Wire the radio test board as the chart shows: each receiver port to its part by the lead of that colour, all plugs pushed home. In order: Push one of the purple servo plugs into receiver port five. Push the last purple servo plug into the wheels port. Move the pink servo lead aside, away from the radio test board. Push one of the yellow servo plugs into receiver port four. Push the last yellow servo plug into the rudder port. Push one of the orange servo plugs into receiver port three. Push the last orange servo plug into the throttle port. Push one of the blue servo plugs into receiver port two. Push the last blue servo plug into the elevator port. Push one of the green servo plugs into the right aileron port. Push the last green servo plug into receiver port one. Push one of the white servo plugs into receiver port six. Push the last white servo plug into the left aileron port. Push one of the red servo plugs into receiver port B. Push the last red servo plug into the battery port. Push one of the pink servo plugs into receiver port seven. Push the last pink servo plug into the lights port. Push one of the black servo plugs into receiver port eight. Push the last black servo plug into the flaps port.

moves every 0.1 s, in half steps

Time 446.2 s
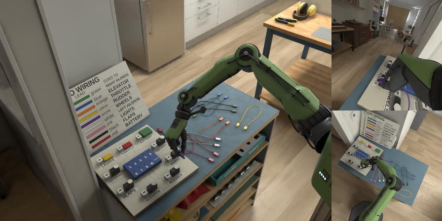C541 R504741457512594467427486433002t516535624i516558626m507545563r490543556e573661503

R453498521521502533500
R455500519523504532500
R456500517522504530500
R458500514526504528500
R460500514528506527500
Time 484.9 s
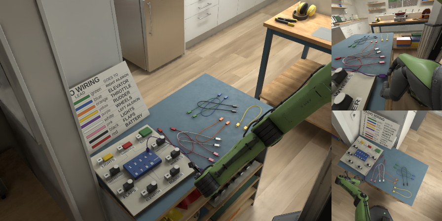C541 R527759442462580546582505558010t518529606i518565608m506543574r490540566e582697440

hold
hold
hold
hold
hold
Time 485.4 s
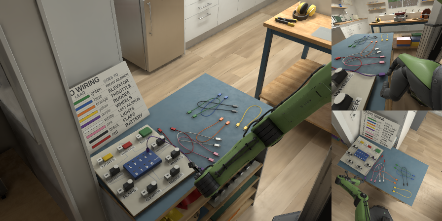C541 R527759442462580546582505558010t518529606i518565608m506543574r490540566e582697440

Rt500500501i500500501
Rt500497506i499505507
Rt500485515i497518516
Rt501471517i497532515
Rt497465511i499531508
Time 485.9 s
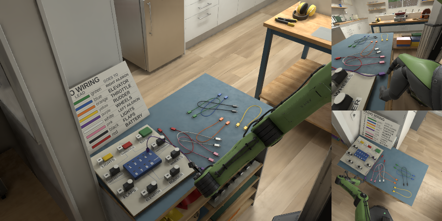C541 R527759442462580546582505558035t518514621i515584624m506543574r490540566e582697440

Rt498474503i501518501
Rt497487498i501509498
Rt499495499
Ri500503499
hold
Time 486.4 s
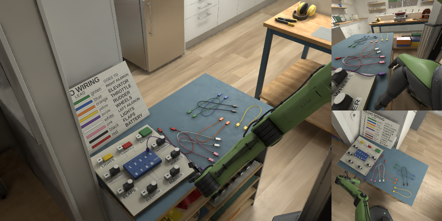C541 R527759442462580546582505558072t515488623i515606623m506543574r490540566e582697440

hold
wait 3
R502494502498492513500t500512502i500487502
R505488503495486527500t500517502i500483502
R507486507492488534500t500515501i500484501
R505486507491492536500t500510500i500489500
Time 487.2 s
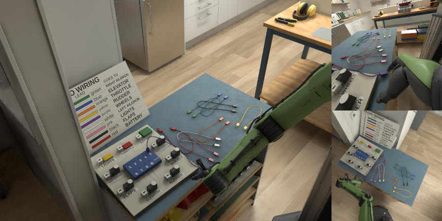C541 R528757442447575541576519563049t515503625i515590626m506543574r490540566e587701449

R505490505489496537500t500510500i500489500
R505494503486498535500t500512500i500488500
R504496501484502534500t500511500i500488500
R502496502482502534500t500509500i500488500
R502496502480502532500t500509500i500488500
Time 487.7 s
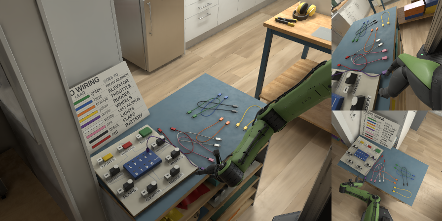C541 R528755443426559532564549559025t515518625i515572626m506543574r490540566e593702462

R503496504479502530500t500509500i500494500
R502498502477504531500t500511500i500494500
R502498502475504529500t500503499i500495499
R502498502475504527500t500507498i501489498m500500497r500500497
R501498504474502525500t500501499i500498499m500500501r500499500
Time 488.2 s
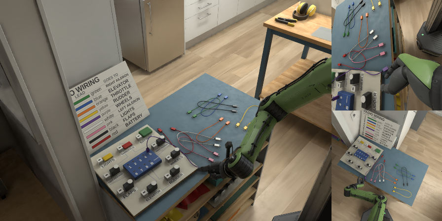C541 R528753443413543524549575544008t515529624i516560625m506543573r490540565e597699474

R501498504472502524500t500505499i500497499m500500499r500500499
R500496502470502524500t499500501i499504501m500500502r500500502
R502496502467502521500t499500500i500500501r500500501
R502496502467502519500t500504499i500496499m500500498r500501498
R502496502467502517500t500501500i500502500m500500501r500500501
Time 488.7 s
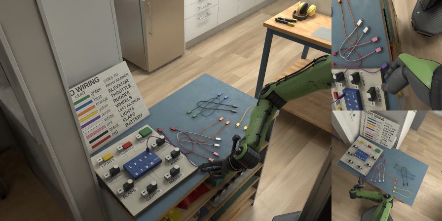C541 R528752444406530517533592520004t515532624i516559625m506543574r490540565e599693486

R499494504466500515500t500500501m500500501r500500501
R501494504463500511500
R501494504463498509500
R502494502462498505500
R501492504464498501500
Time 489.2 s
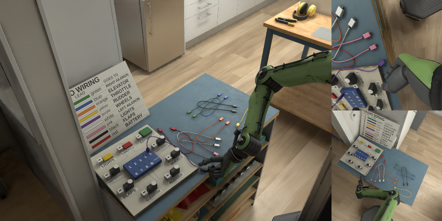C541 R527750444403524509523597493006t515532625i516562625m506543575r490540566e595681497

R501492504462496495500
R497494505464496491500
R497496505466496484500
R494498503470496479500
R496500499473498475500
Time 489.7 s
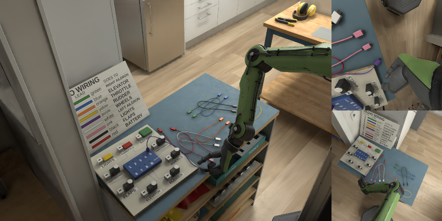C541 R527749445405532497531588464006t515532625i516562625m506543575r490540566e583660502

R495502497476500472500
R493502497478504470500
R491502498479506467500
R493502497483508467500
R494502499485508466500
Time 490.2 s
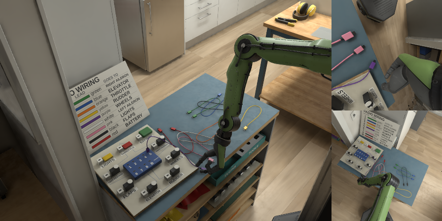C541 R525750444418556490551566445006t515532625i516562625m506543575r490540566e570644494

R494500499485510466500
R494496499487514466500
R494494499487516466500
R494492501488516468500
R496490503490516467500
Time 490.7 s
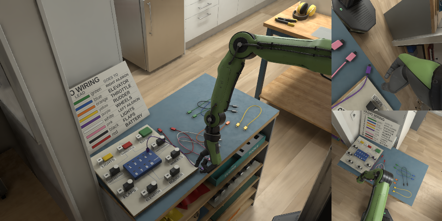C541 R525750444437577491560541431006t515532625i516562625m506543575r490540566e564638487

R499488504490518467500
R496484503492520469500
R497484505492522471500
R497482505492522471500
R499482506492522471500
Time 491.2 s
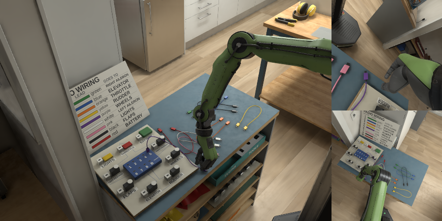C541 R525747445459591493555519418006t515532625i516562625m506543575r490540566e562637484

R499480506493524473500
R499482506493526473500
R497482507493528475500
R497486507493526477500
R499490504495518487500
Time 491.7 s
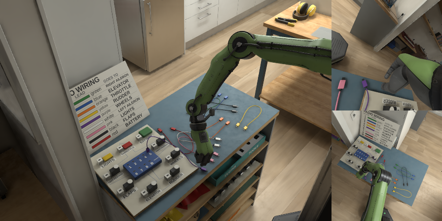C541 R525743447478597494539503408006t515532625i516562625m506543575r490540566e563637485

hold
hold
hold
R500494502498510490500
R499488506496522480500
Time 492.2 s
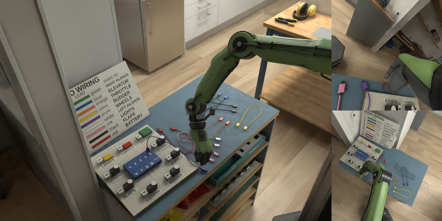C541 R525742447484598493532499405006t515532625i516562625m506543575r490540566e563638486

R497488507493530477500
R497490507492532479500
R495492507490532482500
R495494505492532481500
R497494505492532479500
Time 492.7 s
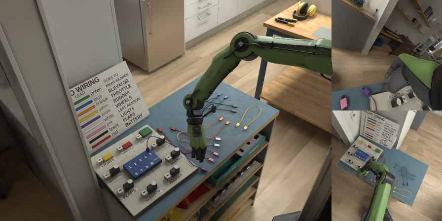C541 R525740449499599489507489401006t515532625i516562625m506543575r490540566e566641490

R497494505490532480500
R495496507490530480500
R495496507490530480500
R495494507490530480500
R495494507490530478500
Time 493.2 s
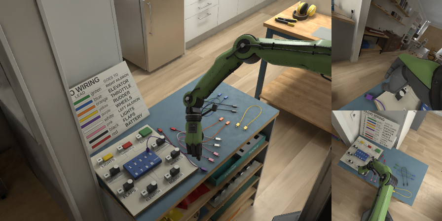C541 R524738450514596478474482405006t515532625i516562625m506543575r490540566e570646493

R495494507490528478500
R497494507490528478500
R496492509489526476500
R496492509489526476500
R496490511489526474500
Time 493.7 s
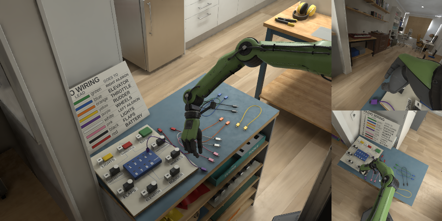C541 R523736452527589464448482416006t515532625i516562625m506543575r490540566e573651495

R496490511491524473500
R493482516491518477500
R493476518495510483500
R496482513496504491500
hold
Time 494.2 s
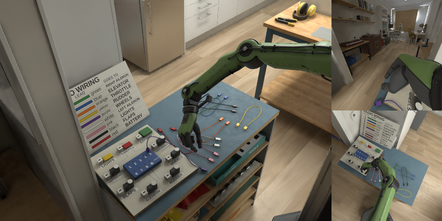C541 R522732455537581454435487425006t515532625i516562625m506543575r490540566e573652496

R500498500500500500500
hold
R500500498
R502510500e500508500
R502524500e500524500
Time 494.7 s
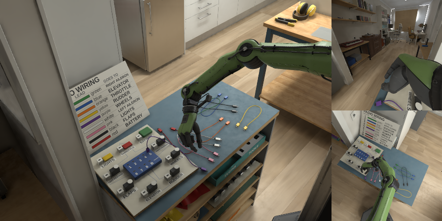C541 R522732455537581454435487425006t515532625i516562625m506543575r490540566e573653496

R500542500e500538500
R498554500e502548502
R498558500e502552502
R498556500e502550502
R498550498e500548500
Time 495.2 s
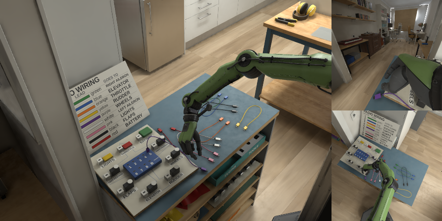C541 R522744455536581454434487426006t515532625i516562625m506543575r490540566e574665496

R498548500e500546500
R498544500e498544498
R498532500e495538497
hold
R500502498
